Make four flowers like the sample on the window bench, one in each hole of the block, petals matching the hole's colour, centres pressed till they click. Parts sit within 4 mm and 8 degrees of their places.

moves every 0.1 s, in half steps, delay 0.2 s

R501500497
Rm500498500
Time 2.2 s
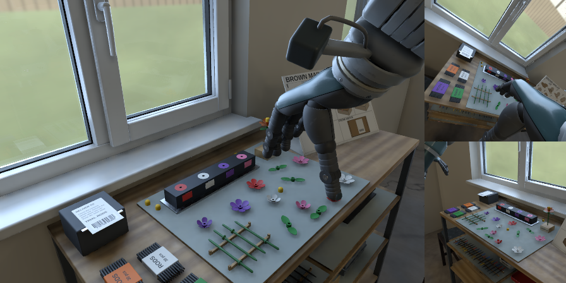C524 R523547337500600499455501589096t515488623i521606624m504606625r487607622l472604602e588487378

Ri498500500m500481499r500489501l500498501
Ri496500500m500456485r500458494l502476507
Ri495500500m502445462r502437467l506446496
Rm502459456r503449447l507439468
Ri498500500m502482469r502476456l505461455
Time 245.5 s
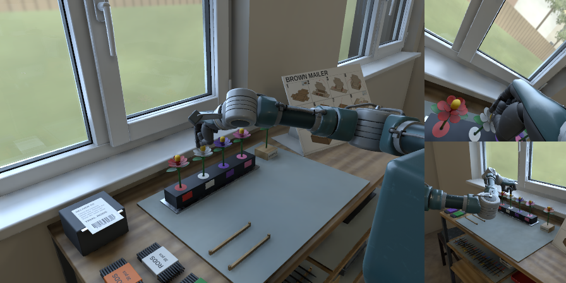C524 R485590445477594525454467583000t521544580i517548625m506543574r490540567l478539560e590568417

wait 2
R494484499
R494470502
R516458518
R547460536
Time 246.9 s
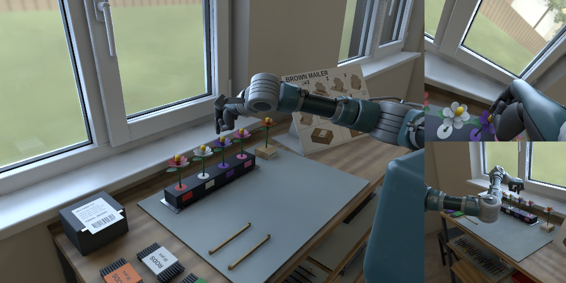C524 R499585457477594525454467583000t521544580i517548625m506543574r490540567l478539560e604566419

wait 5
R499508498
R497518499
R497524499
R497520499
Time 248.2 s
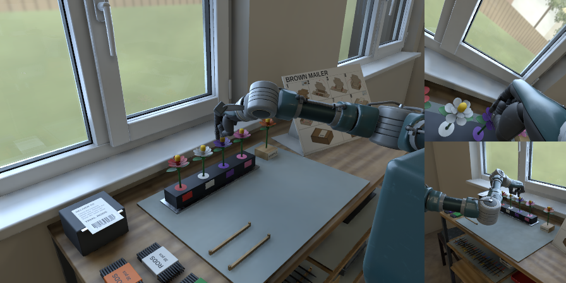C524 R499590457477594525455467583000t521544580i517548625m506543574r490540567l478539560e604568418

hold
hold
hold
R501498497
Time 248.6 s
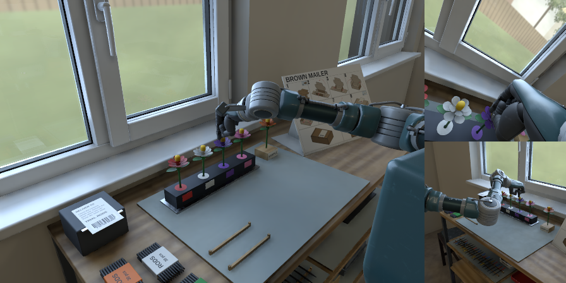C524 R500590458477594525455467583000t521544580i517548625m506543574r490540567l478539560e605568418

R502498499
hold
R502500499
hold
hold
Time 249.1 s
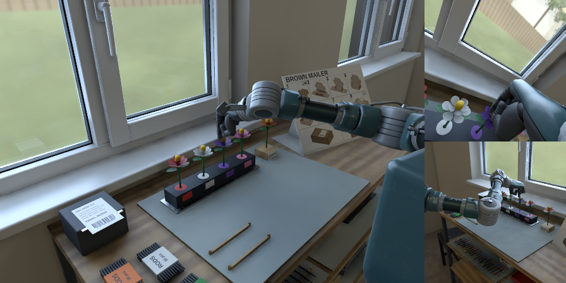C524 R501589458477594525455467583000t521544580i517548625m506543574r490540567l478539560e605568418

hold
hold
hold
R498498497
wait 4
R501500497
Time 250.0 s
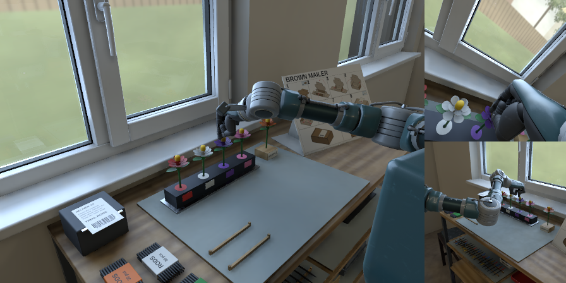C524 R501589458477594525455467583000t521544580i517548625m506543574r490540567l478539560e605568418

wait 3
R501498497
R502498499
hold
hold
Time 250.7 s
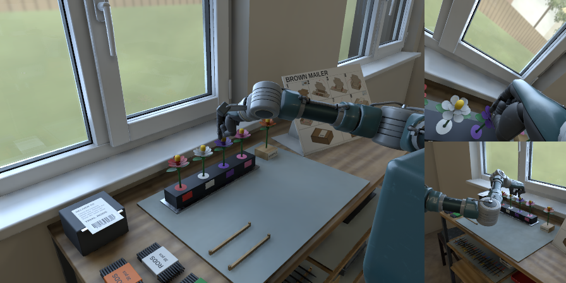C524 R501590458477594525455467583000t521544580i517548625m506543574r490540567l478539560e606568418

hold
R497488495
R495476492
R502466484
R516464473
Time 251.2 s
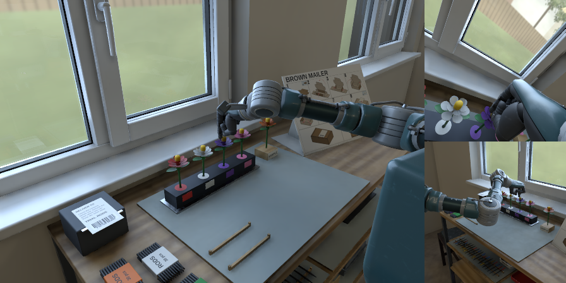C524 R501587458477594525455467583000t521544580i517548625m506543574r490540567l478539560e605567418

R540456458e538480504
R555450445e547476503
R558452446e546478501
R550460451e538484500
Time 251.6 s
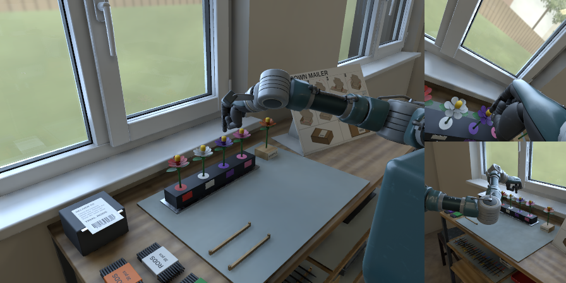C524 R508579450477594525455467583000t521544580i517548625m506543574r490540567l478539560e611563419

R534472464e531488499
R521482477
R509492487
R501496494
